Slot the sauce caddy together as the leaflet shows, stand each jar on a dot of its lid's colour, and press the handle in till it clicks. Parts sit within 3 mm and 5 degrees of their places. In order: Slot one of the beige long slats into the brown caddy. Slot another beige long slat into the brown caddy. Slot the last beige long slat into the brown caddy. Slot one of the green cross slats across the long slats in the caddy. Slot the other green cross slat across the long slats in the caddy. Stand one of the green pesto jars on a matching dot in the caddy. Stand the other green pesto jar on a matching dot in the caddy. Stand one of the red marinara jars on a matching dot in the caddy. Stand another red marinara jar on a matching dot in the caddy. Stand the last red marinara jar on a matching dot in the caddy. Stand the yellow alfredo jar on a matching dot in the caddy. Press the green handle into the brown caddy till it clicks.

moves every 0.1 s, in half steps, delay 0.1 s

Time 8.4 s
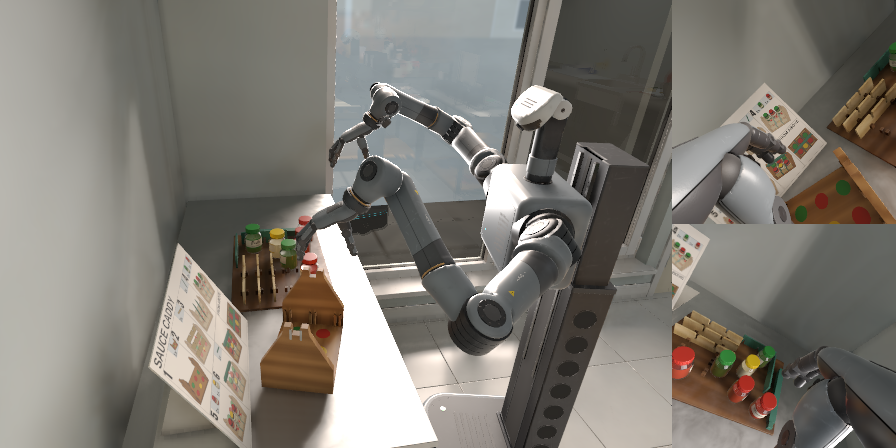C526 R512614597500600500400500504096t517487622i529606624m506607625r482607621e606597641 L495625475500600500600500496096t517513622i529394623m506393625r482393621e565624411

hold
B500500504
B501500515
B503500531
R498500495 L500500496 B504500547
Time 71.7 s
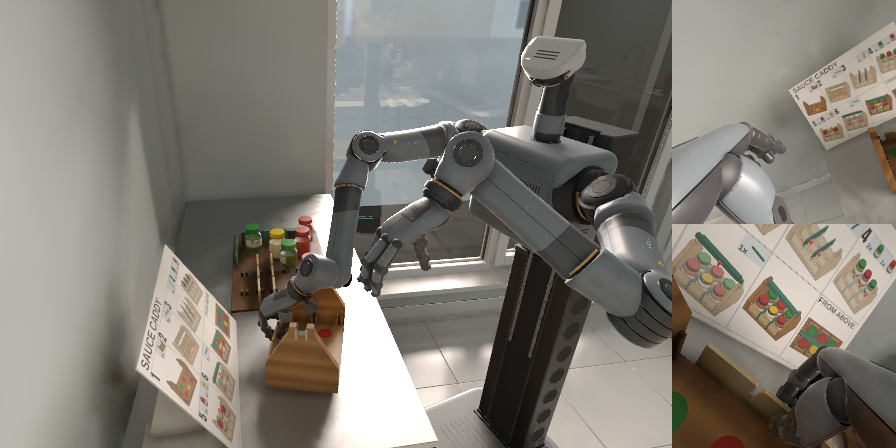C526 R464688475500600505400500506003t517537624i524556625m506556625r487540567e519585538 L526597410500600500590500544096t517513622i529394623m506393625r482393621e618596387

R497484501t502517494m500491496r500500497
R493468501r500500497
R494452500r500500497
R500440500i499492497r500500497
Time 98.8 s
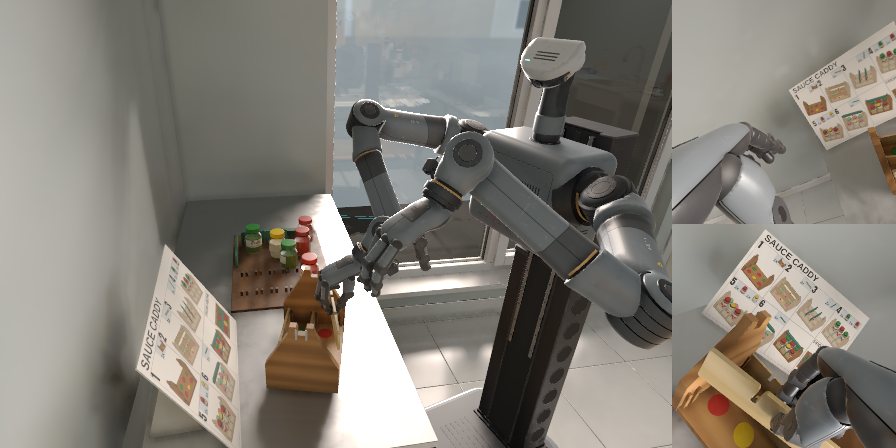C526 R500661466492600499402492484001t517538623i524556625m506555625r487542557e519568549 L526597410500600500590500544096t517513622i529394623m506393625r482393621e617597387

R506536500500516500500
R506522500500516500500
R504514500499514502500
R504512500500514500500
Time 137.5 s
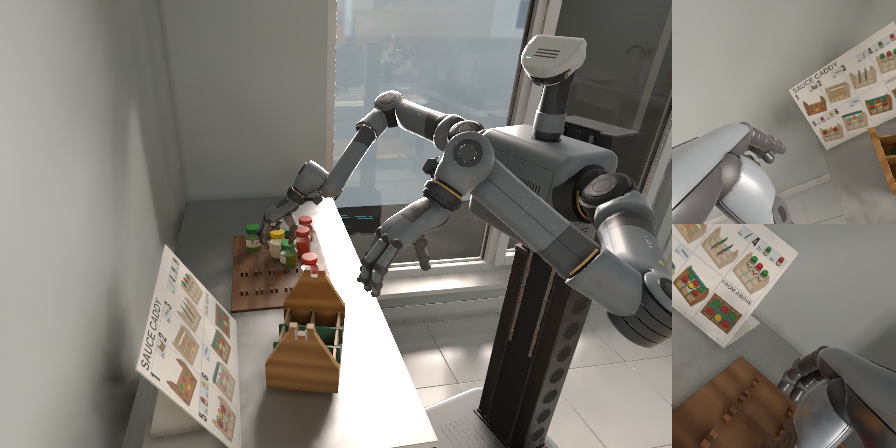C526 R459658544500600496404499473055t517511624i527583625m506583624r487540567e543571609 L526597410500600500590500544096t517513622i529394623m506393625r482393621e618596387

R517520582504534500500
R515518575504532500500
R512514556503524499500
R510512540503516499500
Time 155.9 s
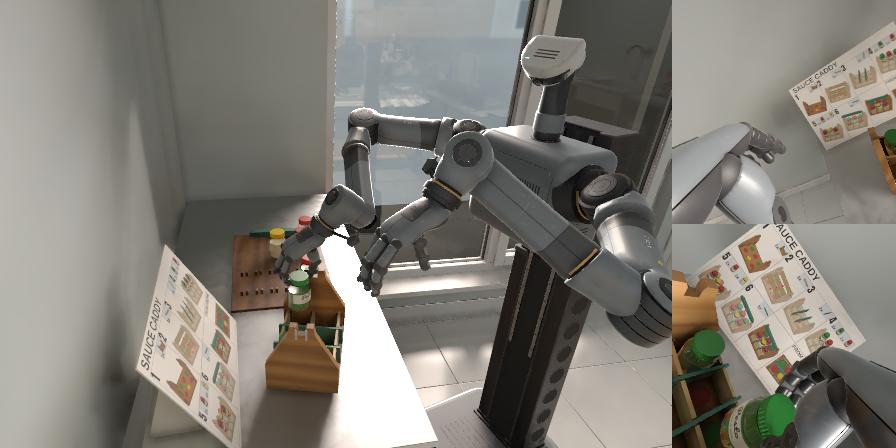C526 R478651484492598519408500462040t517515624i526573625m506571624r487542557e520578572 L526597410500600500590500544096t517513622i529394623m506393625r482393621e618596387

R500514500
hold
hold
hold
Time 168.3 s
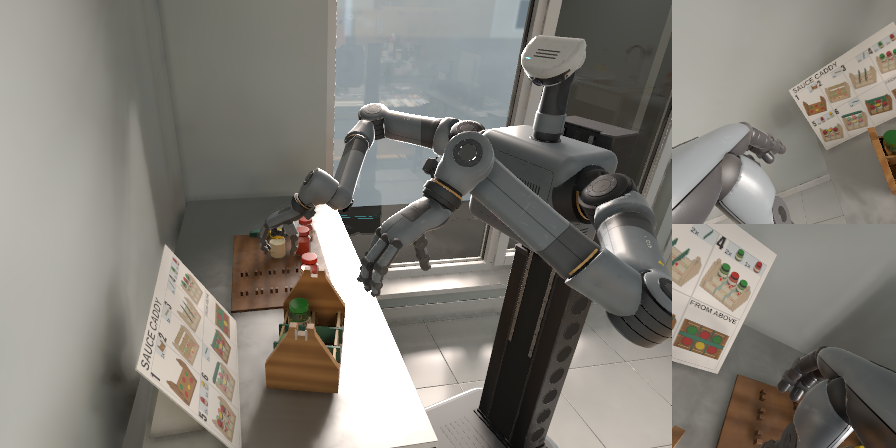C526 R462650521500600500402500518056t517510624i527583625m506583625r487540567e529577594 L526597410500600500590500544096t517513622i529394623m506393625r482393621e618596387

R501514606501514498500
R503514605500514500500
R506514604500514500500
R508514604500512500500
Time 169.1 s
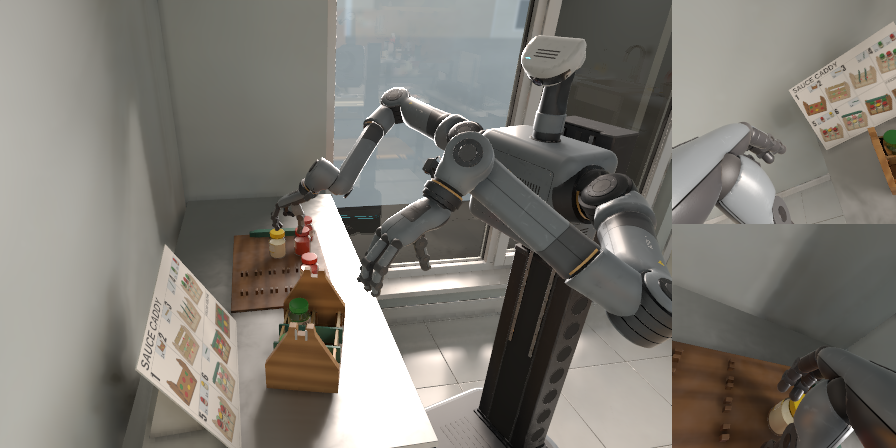C526 R465657566499600500407500537056t517510624i527583625m506583625r487540567e549569613 L526597410500600500590500544096t517513622i529394623m506393625r482393621e618596387

R518516604501514498500
R519514603500514500500
R522514601500512500500
R521514599500512500500
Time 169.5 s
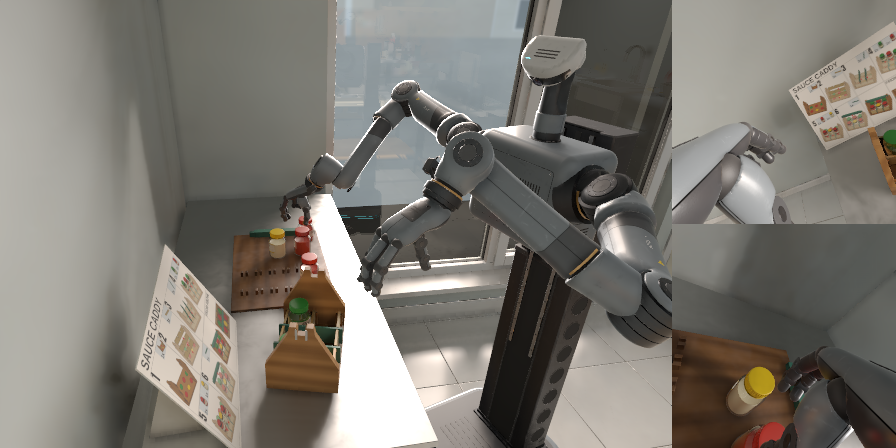C526 R468660588500600500412500547056t517510624i527583625m506583625r487540567e558564617 L526597410500600500590500544096t517513622i529394623m506393625r482393621e618596387

R519512592500512500500
R516510578500510500500
R513508559500508500500
R507504535
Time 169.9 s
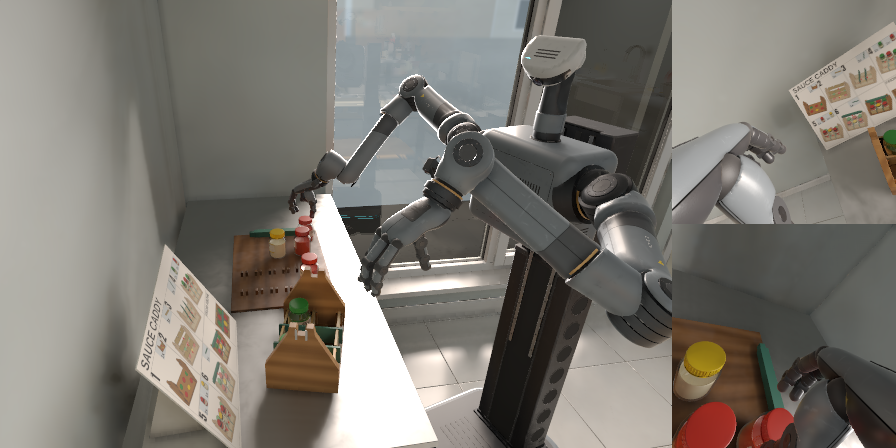C526 R473663608500600500416500554056t517510624i527583625m506583625r487540567e563560618 L526597410500600500590500544096t517513622i529394623m506393625r482393621e618596387

hold
hold
hold
R500500500
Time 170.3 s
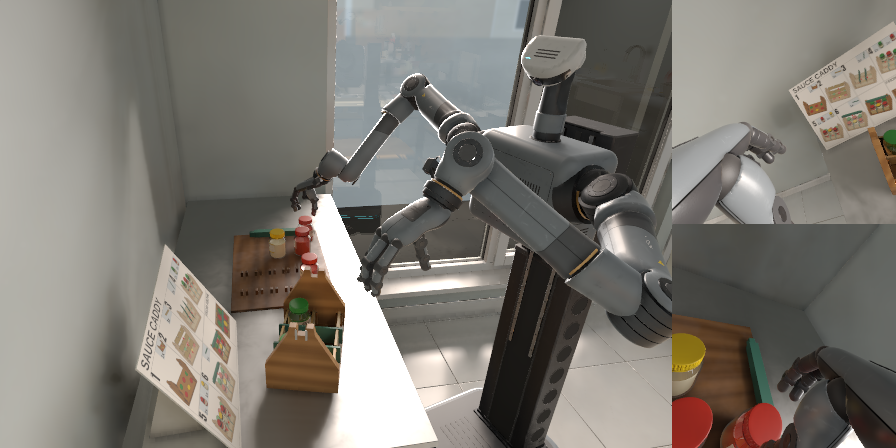C526 R474663613500600500417500555056t517510624i527583625m506583625r487540567e564560619 L526597410500600500590500544096t517513622i529394623m506393625r482393621e618596387

hold
R499510502500502500500
R498522499
R498528499
R498530499
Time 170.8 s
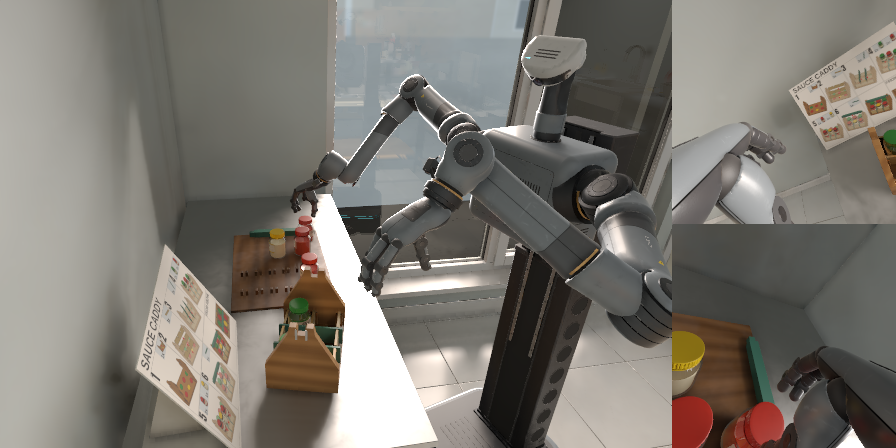C526 R474666613500600500417500556056t517510624i527583625m506583625r487540567e563561619 L526597410500600500590500544096t517513622i529394623m506393625r482393621e618596387

R500528500
R503524499
R502514501
hold
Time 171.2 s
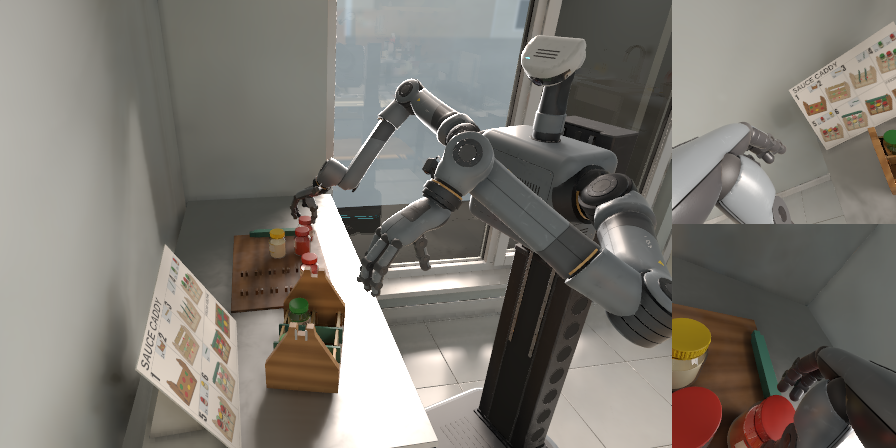C526 R473672613500600500417500556056t517510624i527583625m506583625r487540567e560564618 L526597410500600500590500544096t517513622i529394623m506393625r482393621e618596387

hold
hold
Rt500505500i500495500m500495500
hold
Rt500505500i500495500m500495500
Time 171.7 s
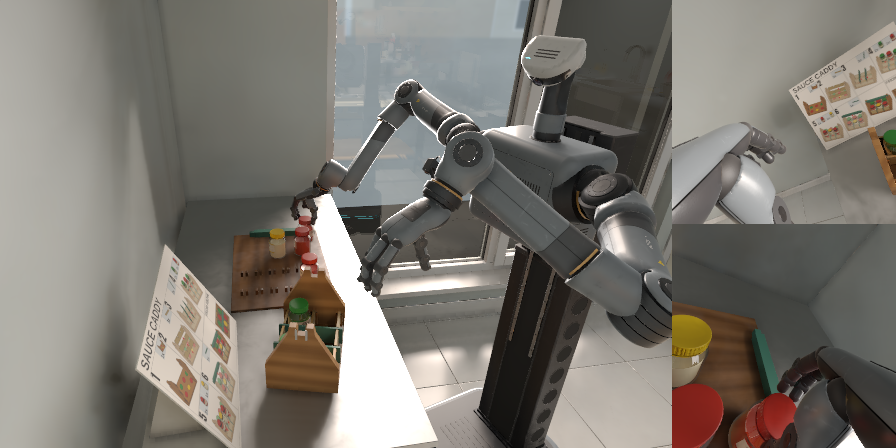C526 R474672613500600500417500556054t517511624i527582625m506582625r487540567e560564618 L526597410500600500590500544096t517513622i529394623m506393625r482393621e618596387

Rt500499500i500495500m500495500
Ri500495500m500495500
Ri500495500m500495500
Ri500495500m500495500
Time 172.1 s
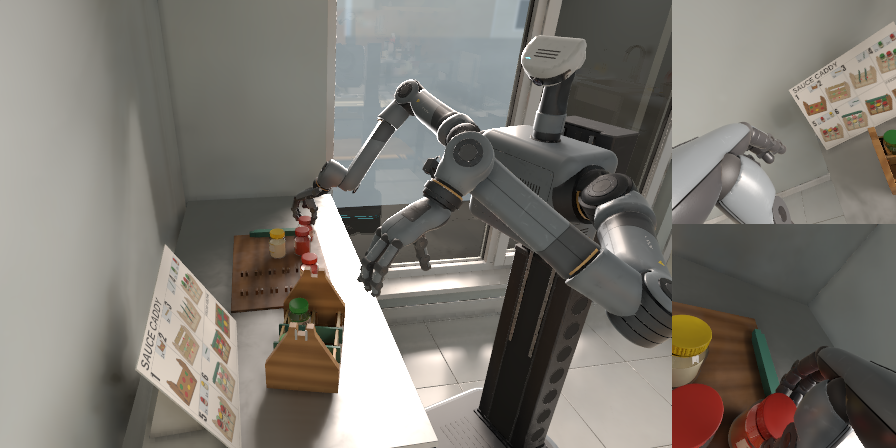C526 R474672613500600500417500556045t517512624i526574625m506574625r487540567e560564618 L526597410500600500590500544096t517513622i529394623m506393625r482393621e618596387

Ri500501500m500495500
Ri500501500m500495500
Rt500506499i500497499m500498499
Rt501516499i499491499m500494498r500500498
Rt501524496i499488498m500490496r500500497
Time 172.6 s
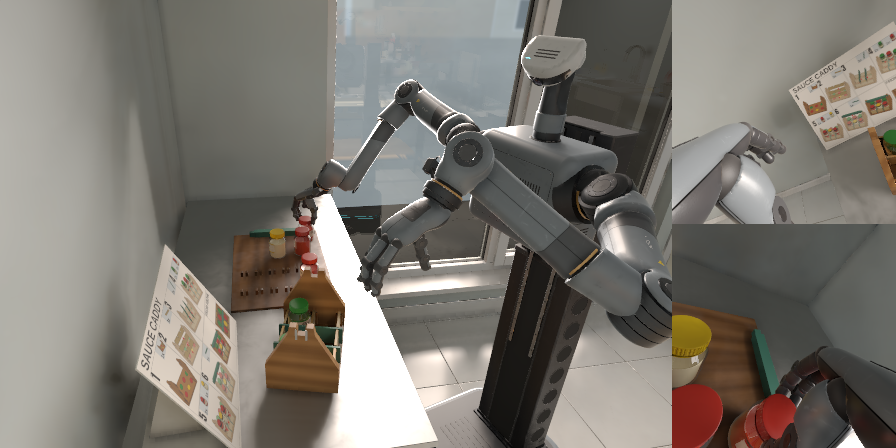C526 R474672613500600500417500556043t517513623i526573624m506571625r487540567e560564618 L526597410500600500590500544096t517513622i529394623m506393625r482393621e618596387

R500488500t502525496i499488498m500489496r500500497
R500472500t502525495i499486497m500487495r500500497
R500450500r500500497
R500432500m500487496r500500497
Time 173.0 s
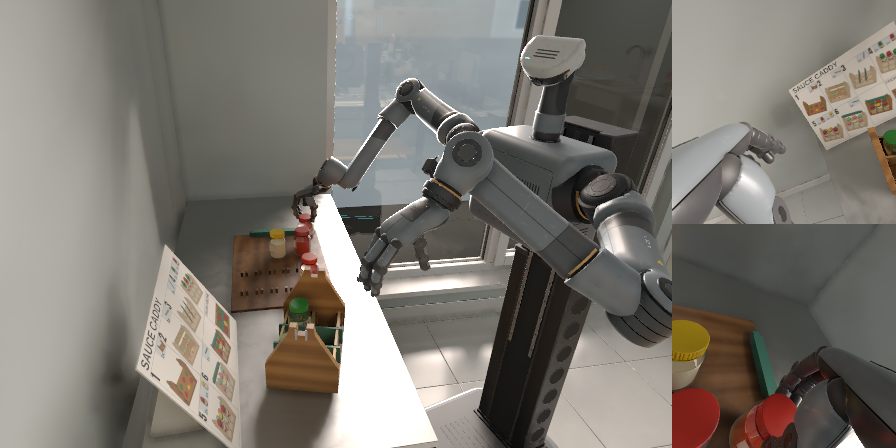C526 R473669613500600500417501556040t516514623i526572625m506570624r487540563e561563618 L525597410500600500590500544096t517513622i529394623m506393625r482393621e618596387

R500416496r500500497
R499402491
R495402470500498500500r500501497e535476503
R490416444500494500500e520492504
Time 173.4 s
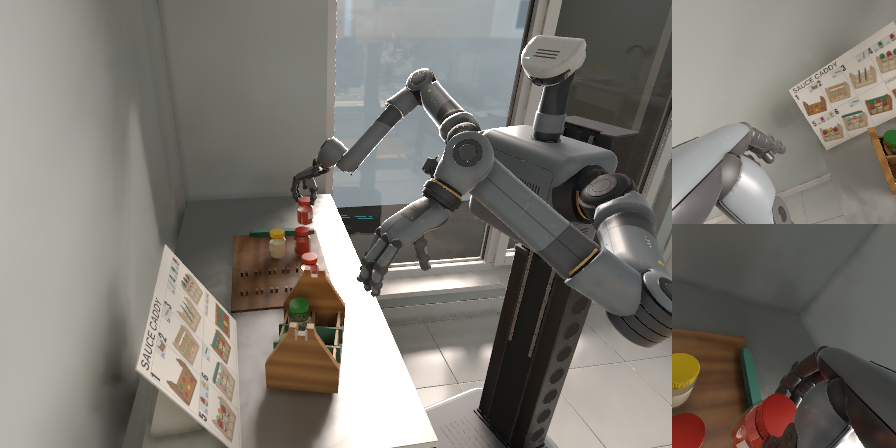C526 R473650611500600500417500556040t516514624i526572625m506570625r487540559e568556619 L526597410500600500590500544096t517513622i529394623m506393625r482393621e618596387

R483438418500492500500
R479460403501492498500r500501499
R475472395500490500500
R476478393500490500500
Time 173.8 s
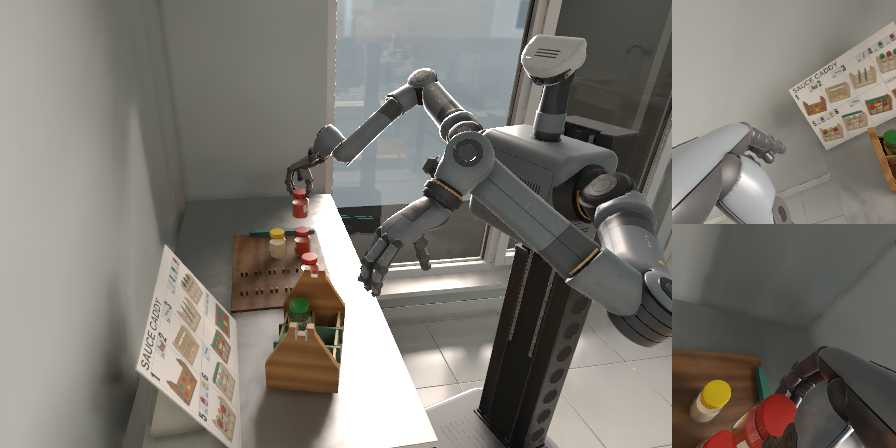C526 R469639593500600500414500551040t516514624i526572625m506570625r487542557e569556619 L526597410500600500590500544096t517513622i529394623m506393625r482393621e618596387

R478480394500490500500
R479478392500490500500
R482478394500490500500
R483478392500490500500
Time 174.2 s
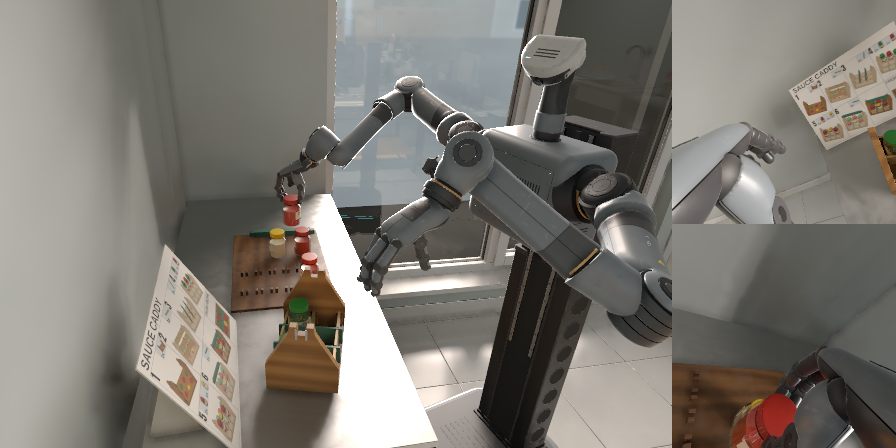C526 R464634570500600500410500544040t516514624i526572625m506570625r487542557e558561616 L526597410500600500590500544096t517513622i529394623m506393625r482393621e618596387

R487478393500490500500
R492478391500490500500e442518462
R498478392499490502500
R500476392499490502500
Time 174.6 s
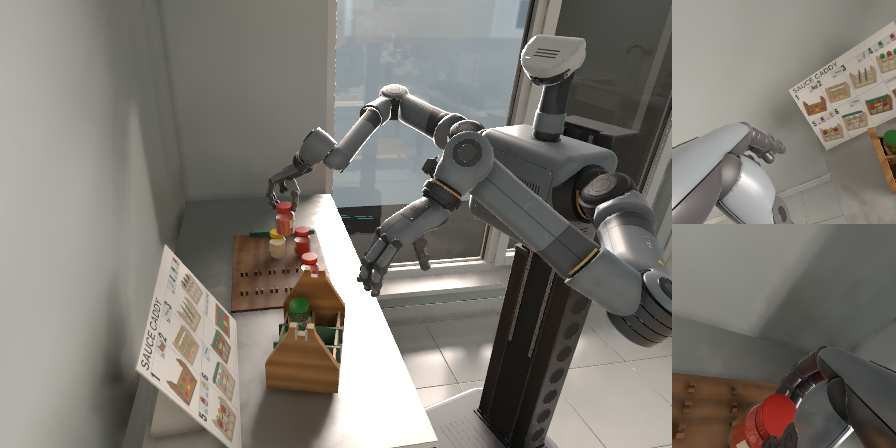C526 R462630547500600500407500538040t516514624i526572625m506570625r487542557e545566609 L525597410500600500590500544096t517513622i529394623m506393625r482393621e618596387

R506478395500488500500
R508478393500488500500
R513478393500490500500
R517478393498490499500
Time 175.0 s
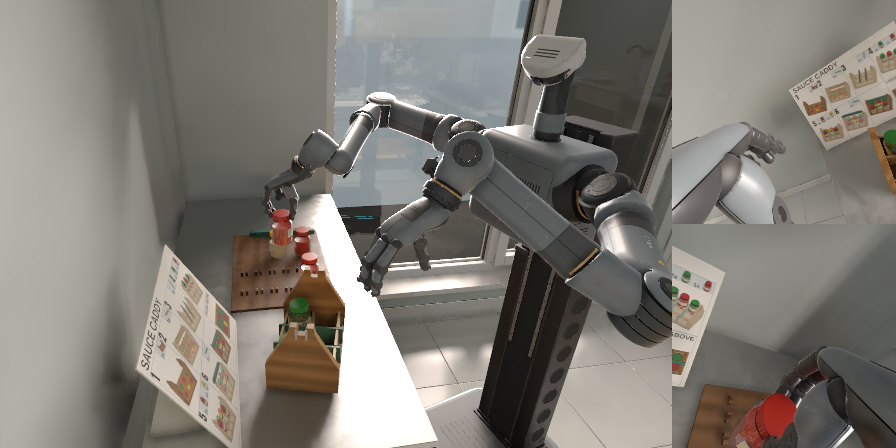C526 R463626524500600500405500530040t516514624i526572625m506570625r487542557e533570599 L526597410500600500590500544096t517513622i529394623m506393625r482393621e618596387

R521478394498490499500e460506434
R525478396499490502500e464500429
R527482395499490502500e467502426
R529486395500490500500e470508423
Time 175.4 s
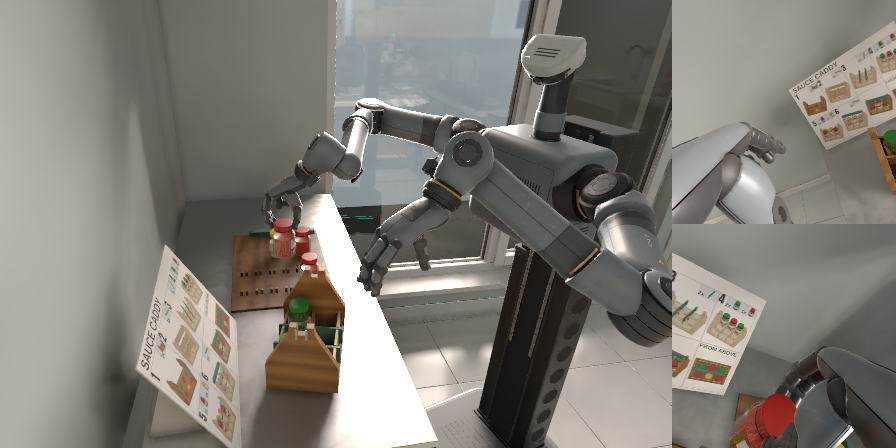C526 R467622501500600500403500523040t516514624i526572625m506570625r487542557e524572584 L526597410500600500590500544096t517513622i529394623m506393625r482393621e618596387

R528496399500490500500e475508419
R526514403500490500500e480510421
R524534413499492502500
R521554427497494501500
